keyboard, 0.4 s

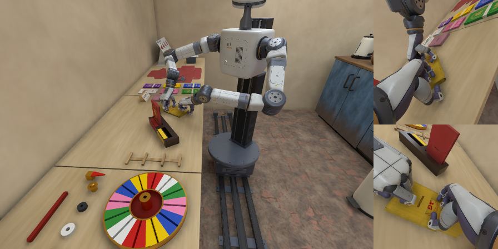R -120 520 991, 19 98 -10, -64 4 -77, 21, tips 16 21 106, 17 72 107, 6 43 74, -10 40 66, -21 39 60. L -27 519 946, -20 97 16, 75 26 -61, 13, tips 18 -28 106, 17 -69 109, 7 -44 75, -9 -40 66, -21 -39 59. Base. Camera 525, -2 54 84, 100 4 0

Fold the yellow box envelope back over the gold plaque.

R> index -1 1 1 L> d2 r2 s1 x3 index 0 -1 -1
